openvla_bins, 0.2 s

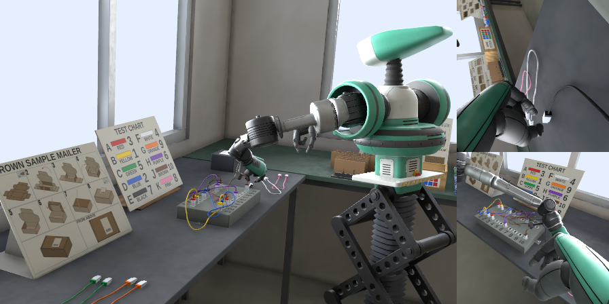R 286 -9 2191, -10 95 -31, -99 -8 5, 10, tips 15 29 124, 15 64 125, 7 43 74, -10 41 66, -21 39 60. L 99 113 2358, -19 48 86, -98 -19 -11, 6, tips 15 -31 125, 16 -62 126, 7 -43 74, -10 -40 67, -21 -39 59. Base. Camera 635, 6 -98 -21

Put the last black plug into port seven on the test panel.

128 128 128 128 128 128 25 128 128 128 128 128 128 128 128 128 128 128 128 128 128 128 127 137 130 128 128 128 17 128 128 128 128 128 128 128 128 128 128 128 128 128 128 128 128 128 128
